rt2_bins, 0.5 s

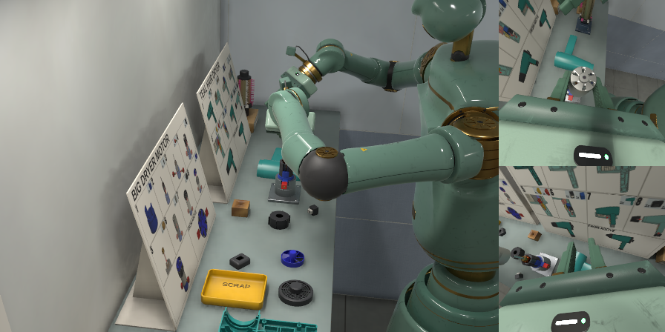R 540 -245 178, 69 38 -61, 48 -88 0, 24. L 470 -51 187, -1 -76 -64, -100 1 0, 41. Base. Camera 384 1412 851, 11 -88 -46, -99 -14 3

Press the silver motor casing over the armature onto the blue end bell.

0 128 128 128 128 128 128 199 134 113 103 128 128 128 182 128 128 128
